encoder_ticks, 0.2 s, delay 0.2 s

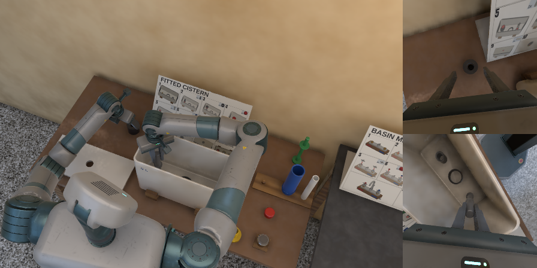R joints 85 16 -99 107 -98 82 -125, 513 6 195, 0 0 -100, -60 80 0, 21. L joints 37 21 -32 90 -148 93 14, 709 196 97, 31 -10 -95, -29 -96 0, 83. Torso joints 756. Base. Camera -211 -263 1643, 52 7 -85, 20 -98 4
3011,2233,927,3270,931,2981,630,21,2474,2284,1685,3072,363,3105,2210,83,756,0,0,2048

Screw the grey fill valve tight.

2988,2235,956,3273,912,3009,1299,15,2474,2284,1685,3072,363,3105,2210,83,756,0,0,2048
